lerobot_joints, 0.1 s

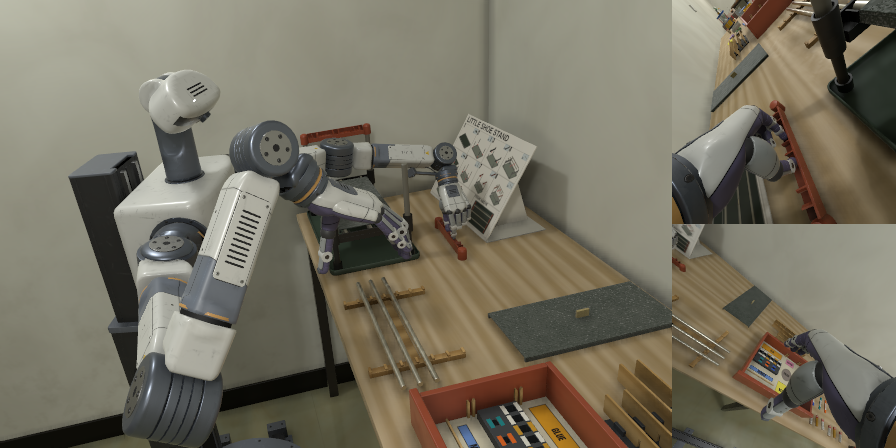R joints 81 72 -27 119 -85 103 -152, 411 -325 1184, 5 3 -100, 95 29 6, 96, tips 15 -12 123, 21 106 124, 4 106 125, -13 107 122, -28 104 102. L joints 80 44 -90 33 -51 82 84, 634 424 833, 0 0 -100, -19 98 0, 19, tips 15 -23 124, 15 -70 126, 7 -43 74, -10 -40 66, -21 -39 59. Torso joints 629. Base. Camera 453 -1037 1572, -9 90 -42, 99 5 -11
{"right_j1.pos": 80.9, "right_j2.pos": 72.4, "right_j3.pos": -26.6, "right_j4.pos": 119.0, "right_j5.pos": -84.6, "right_j6.pos": 103.1, "right_j7.pos": -151.5, "right_grip.pos": 100, "right_thumb_x.pos": 15.0, "right_thumb_y.pos": -12.1, "right_thumb_z.pos": 123.1, "right_index_x.pos": 21.1, "right_index_y.pos": 105.6, "right_index_z.pos": 124.2, "right_middle_x.pos": 4.0, "right_middle_y.pos": 106.3, "right_middle_z.pos": 125.3, "right_ring_x.pos": -12.5, "right_ring_y.pos": 106.7, "right_ring_z.pos": 121.6, "right_little_x.pos": -28.1, "right_little_y.pos": 104.4, "right_little_z.pos": 102.2, "left_j1.pos": 79.6, "left_j2.pos": 44.4, "left_j3.pos": -89.6, "left_j4.pos": 33.5, "left_j5.pos": -50.9, "left_j6.pos": 82.0, "left_j7.pos": 83.8, "left_grip.pos": 20, "left_thumb_x.pos": 14.8, "left_thumb_y.pos": -23.0, "left_thumb_z.pos": 124.4, "left_index_x.pos": 15.3, "left_index_y.pos": -70.2, "left_index_z.pos": 125.6, "left_middle_x.pos": 6.7, "left_middle_y.pos": -43.3, "left_middle_z.pos": 74.2, "left_ring_x.pos": -9.9, "left_ring_y.pos": -39.9, "left_ring_z.pos": 65.6, "left_little_x.pos": -21.3, "left_little_y.pos": -38.9, "left_little_z.pos": 59.4, "t1.pos": 629.0, "forward.pos": 0.0, "left.pos": 0.0, "turn_left.pos": 0.0}

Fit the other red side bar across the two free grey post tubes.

{"right_j1.pos": 80.9, "right_j2.pos": 72.3, "right_j3.pos": -26.6, "right_j4.pos": 119.0, "right_j5.pos": -84.6, "right_j6.pos": 103.2, "right_j7.pos": -151.5, "right_grip.pos": 100, "right_thumb_x.pos": 14.9, "right_thumb_y.pos": -12.0, "right_thumb_z.pos": 123.1, "right_index_x.pos": 21.1, "right_index_y.pos": 105.6, "right_index_z.pos": 124.3, "right_middle_x.pos": 3.9, "right_middle_y.pos": 106.3, "right_middle_z.pos": 125.3, "right_ring_x.pos": -12.6, "right_ring_y.pos": 106.7, "right_ring_z.pos": 121.6, "right_little_x.pos": -28.2, "right_little_y.pos": 104.3, "right_little_z.pos": 102.2, "left_j1.pos": 79.6, "left_j2.pos": 44.4, "left_j3.pos": -89.6, "left_j4.pos": 33.4, "left_j5.pos": -50.9, "left_j6.pos": 82.0, "left_j7.pos": 83.8, "left_grip.pos": 11, "left_thumb_x.pos": 14.8, "left_thumb_y.pos": -27.9, "left_thumb_z.pos": 124.4, "left_index_x.pos": 15.3, "left_index_y.pos": -64.3, "left_index_z.pos": 125.6, "left_middle_x.pos": 6.6, "left_middle_y.pos": -43.3, "left_middle_z.pos": 74.3, "left_ring_x.pos": -9.9, "left_ring_y.pos": -40.0, "left_ring_z.pos": 65.1, "left_little_x.pos": -21.1, "left_little_y.pos": -39.0, "left_little_z.pos": 58.6, "t1.pos": 628.9, "forward.pos": 0.0, "left.pos": -0.2, "turn_left.pos": 0.0}
